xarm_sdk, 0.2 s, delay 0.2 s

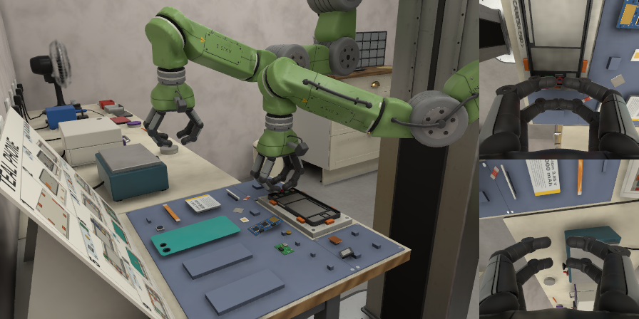R 540 -225 132, -2 -21 -98, 100 -8 0, 20, tips 18 -18 131, 18 18 131, -18 18 131, -18 -18 131. L 354 -74 23, 0 -6 -100, 100 2 0, 6, tips 18 11 131, 18 -11 131, -18 -6 129, -18 6 130. Base. Camera 788 562 359, -45 -84 -32, -88 48 -4
right.set_servo_cartesian([539.9, -225.1, 132.0, -179.9, 12.1, 85.3])
right.set_gripper_position(135)
right.move_thumb(18.4, -18.1, 130.7)
right.move_index(18.4, 17.9, 130.6)
right.move_middle(-18.4, 18.0, 130.6)
right.move_ring(-18.4, -17.6, 130.8)
left.set_servo_cartesian([353.6, -73.6, 23.3, 179.8, 3.3, 91.1])
left.set_gripper_position(40)
left.move_thumb(18.4, 11.2, 131.1)
left.move_index(18.4, -10.7, 131.4)
left.move_middle(-18.4, -6.0, 129.3)
left.move_ring(-18.4, 5.8, 129.6)
base.move(0.0, 0.0, 0.0)

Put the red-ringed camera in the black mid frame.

right.set_servo_cartesian([539.8, -225.3, 132.1, -179.9, 12.1, 85.3])
right.set_gripper_position(132)
right.move_thumb(18.4, -18.3, 131.1)
right.move_index(18.4, 17.6, 130.8)
right.move_middle(-18.4, 18.3, 130.7)
right.move_ring(-18.4, -17.9, 130.9)
left.set_servo_cartesian([352.5, -74.2, 19.0, 180.3, 3.1, 90.6])
left.set_gripper_position(0)
left.move_thumb(18.4, 3.7, 126.6)
left.move_index(18.4, 2.1, 124.1)
left.move_middle(-18.4, 2.1, 124.5)
left.move_ring(-18.4, -2.3, 124.8)
base.move(-0.1, -0.1, 0.0)
